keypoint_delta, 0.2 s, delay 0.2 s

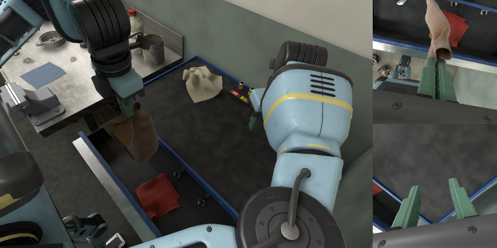R 206 439 358, -2 99 10, 98 1 18, 40. L -132 368 337, 0 100 1, 67 1 -74, 2. Base. Camera 761, 1 78 63, 100 -1 0

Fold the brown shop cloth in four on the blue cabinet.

R500500500 L500500500496500503503500497 B500500500
